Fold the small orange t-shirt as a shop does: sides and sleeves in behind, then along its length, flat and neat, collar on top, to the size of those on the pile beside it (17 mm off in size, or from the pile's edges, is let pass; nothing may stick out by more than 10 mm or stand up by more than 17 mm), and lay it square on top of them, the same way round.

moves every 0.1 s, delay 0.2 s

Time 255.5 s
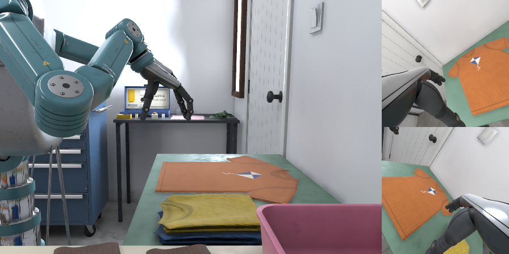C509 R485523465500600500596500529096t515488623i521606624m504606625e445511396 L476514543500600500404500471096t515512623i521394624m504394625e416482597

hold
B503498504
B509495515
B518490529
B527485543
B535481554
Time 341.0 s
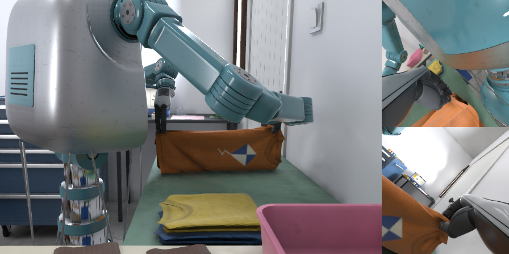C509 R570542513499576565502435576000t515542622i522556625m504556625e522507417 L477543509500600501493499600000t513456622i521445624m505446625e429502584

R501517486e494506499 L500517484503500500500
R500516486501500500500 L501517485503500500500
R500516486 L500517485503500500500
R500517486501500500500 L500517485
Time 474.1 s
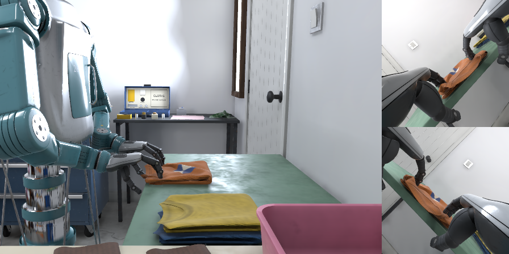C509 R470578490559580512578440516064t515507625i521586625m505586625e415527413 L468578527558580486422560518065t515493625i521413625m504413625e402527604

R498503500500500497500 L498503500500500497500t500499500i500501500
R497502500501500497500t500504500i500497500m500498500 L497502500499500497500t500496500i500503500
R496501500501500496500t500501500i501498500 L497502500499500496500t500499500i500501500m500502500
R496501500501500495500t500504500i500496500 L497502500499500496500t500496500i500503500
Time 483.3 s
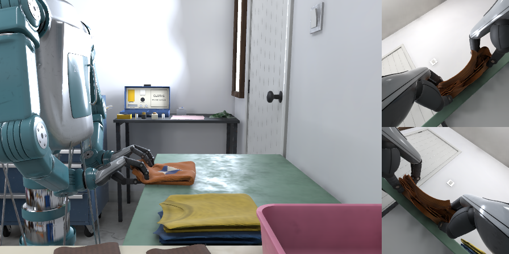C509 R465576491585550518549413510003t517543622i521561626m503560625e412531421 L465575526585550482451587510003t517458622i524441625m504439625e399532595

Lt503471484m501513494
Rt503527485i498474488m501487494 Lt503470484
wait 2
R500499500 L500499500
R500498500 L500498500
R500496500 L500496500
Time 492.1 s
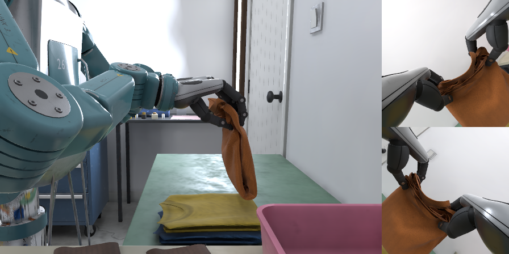C509 R523521411564574518572433519002t517542622i522560626m504559625e461509325 L521519446566574490427567511003t517459623i524442625m504440625e447522519

R510502489500498500500 L509502489500498500500
R510502489 L509502490
R510503490500499500500 L509502491500499500500
R509503493500499500500 L508503493500499500500
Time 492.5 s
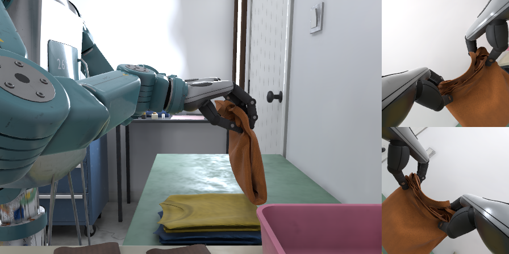C509 R528522407564574519572433521002t517542622i522560626m504559625e460506321 L525520441566574492426567509003t517459623i524442625m504440625e450523512

R508503496500498500500 L508504495500498500500
R508504498 L508504497e505498496
R508505499 L508505500
R508507500 L507507501
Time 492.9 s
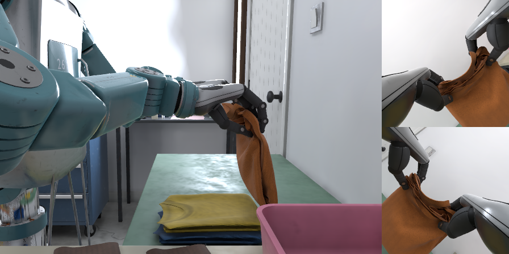C509 R532524404564574520571433522002t517542622i522560626m504559625e459505319 L529522438567574493426567507003t517459623i524442625m504440625e452523509

R507508501e503500502 L507508501
R507509500 L507509501
R506510500 L506510501
R503510501 L503510501
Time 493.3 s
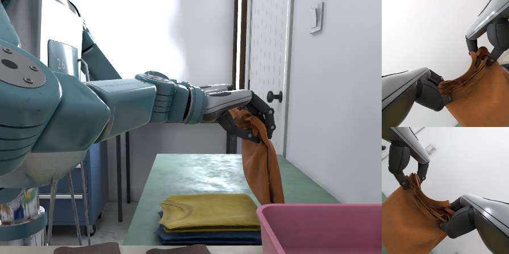C509 R535526404564574520571433522002t517542622i522560626m504559625e460505320 L532525438567574493426567507003t517459623i524442625m504440625e452523509

R501509501 L501509500
R499508500 L499508500
R497508499 L497507499
R495507499 L496507500
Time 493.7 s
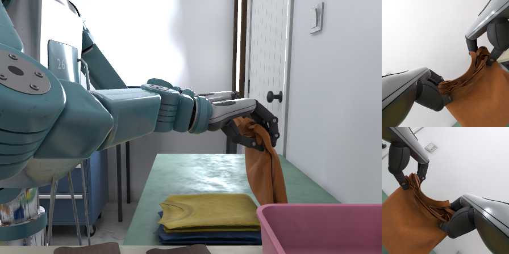C509 R536531404564574520571433522002t517542622i522560626m504559625e459507321 L533529438567574493426567507003t517459623i524442625m504440625e451524509

R494505500 L495505500
R493504500500500499500 L492504500500499499500
R491503499500500498500 L489503499500499498500
R488502498501500498500 L487503498500500498500
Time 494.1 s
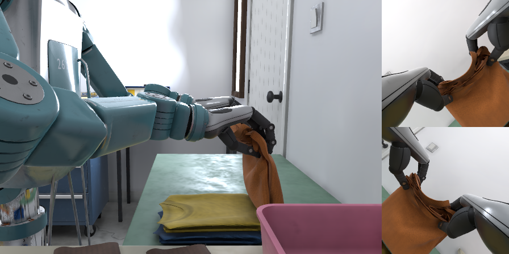C509 R534533404564574520571433522002t517542622i522560626m504559625e457508321 L531531438567574494426567507003t517459623i524442625m504440625e448525509

R486502499501500498500 L486502499500500498500e493502504
R486502499 L486502499500500498500
R486502499500500498500 L485502499500500498500
R486503499500500497500 L485503499500500498500
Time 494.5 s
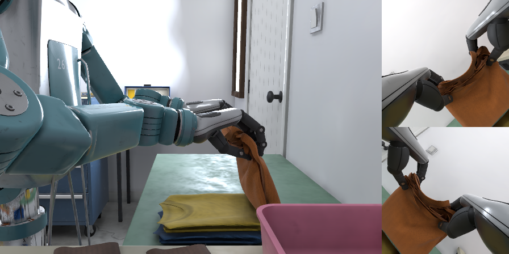C509 R529534404566572521569431522002t517542622i522560626m504559625e453509319 L525532438569572494428570507003t517459623i524442625m504440625e445526510

R487504499501500497500e493502496 L487504499500500497500
R488505499501500497500 L488506499499500497500
R489505499501500497500 L488507499499500497500
R489506499501500497500 L488506499500500496500
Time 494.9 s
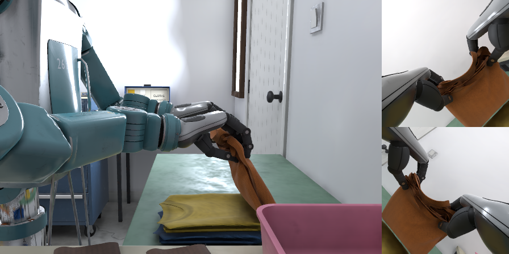C509 R523535403569569522566428521002t517542622i522560626m504559625e450511318 L519534437572569494431572507003t517459623i524442625m504440625e440529510

R490506499501500497500 L490506499500500496500
R492507499501500497500 L491507499
R493506499 L492506499500500498500
R493505500501500498500 L494505500500500498500
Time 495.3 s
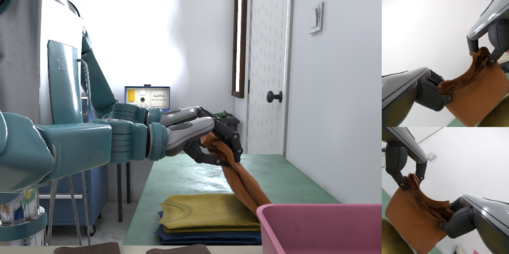C509 R518538403572565523562424520002t517542622i522560626m504559625e446513318 L514537437575565493435576506003t517459623i524442625m504440625e436530511

R495504500 L495505500500500498500
R496504500500500499500 L496504499
R497503499500500499500 L497503499500500499500
hold
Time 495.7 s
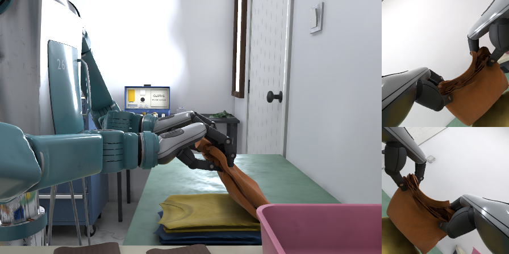C509 R516540403573564523561423519002t517543622i522560626m504559625e444514318 L512539437577563493437577506003t517458623i524442625m504440625e434531511

hold
hold
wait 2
R499501500500500499500 L498501500
R497502500 L497502500500500499500
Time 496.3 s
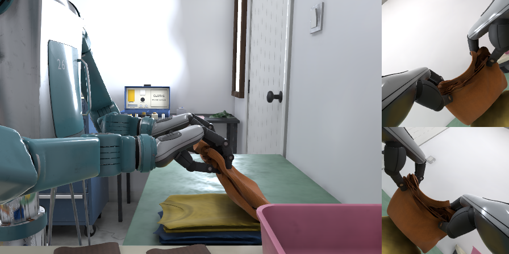C509 R516541402574563523560422519002t517543622i522560626m504559625e444514318 L512539437577563493437578506003t517458623i524441625m504440625e434531511

R495504500501500499500 L495504500499500498500
R493506500501500498500 L493506500499500498500
R492508500501500497500 L492508499500500498500e497500502
R492509499501500497500 L491509499500500497500
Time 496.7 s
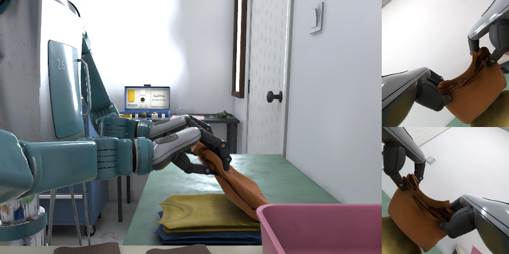C509 R514542402575561524559421518002t517543622i522560626m504559625e442515318 L510541437579561492439579505003t517458623i524441625m504440625e432531511

R492509499501500497500 L492510500500500496500
R492509499501500497500 L491510500500500497500
R492510499501500497500 L492510500500500497500
R493510500501500497500 L492510499500500497500
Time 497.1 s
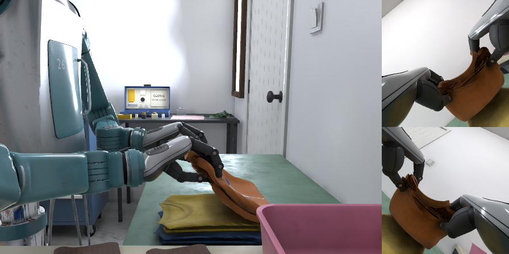C509 R510546402578558525555418517002t518543622i522560626m504559625e439516319 L506545436581558492443582505003t517458623i524441625m504440625e430532511

R493510500501500497500 L493510499499500497500
R493510499500500497500 L493511499499500497500
R494510499500500497500 L494511500
R495510500501500498500 L494511500500500498500
